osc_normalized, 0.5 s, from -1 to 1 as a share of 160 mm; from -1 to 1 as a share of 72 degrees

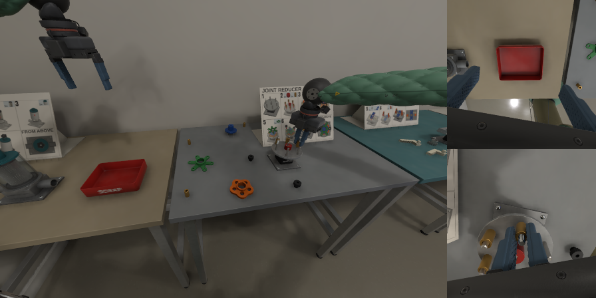R 736 -201 103, 0 0 -100, -69 -72 1, 15. L 555 523 343, 0 1 -100, 11 -99 -1, 110. Base. Camera 146 18 451, 80 15 -58, 19 -98 0

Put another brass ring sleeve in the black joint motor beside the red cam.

[0.000, 0.000, -0.051, 0.000, 0.000, 0.000, 1.00, 0.000, 0.000, 0.000, 0.000, 0.000, 0.000, -1.00, 0.000, 0.000, 0.000]
